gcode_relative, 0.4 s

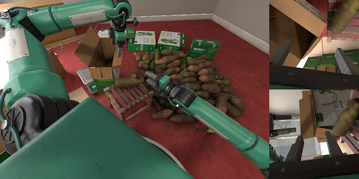R 482 248 438, 18 98 -13, 13 -16 -98, 46. L 489 481 519, -2 30 -95, -48 -84 -25, 94. Camera 108 45 839, 50 40 -77, 62 -78 0

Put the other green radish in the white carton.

T1 G91 G1 X-0.9 Y-17.0 Z2.6 A-0.3 B-0.4 C-0.1 S45.9
T2 G91 G1 X12.9 Y-69.6 Z-46.0 A1.9 B8.7 C-10.0 S93.8
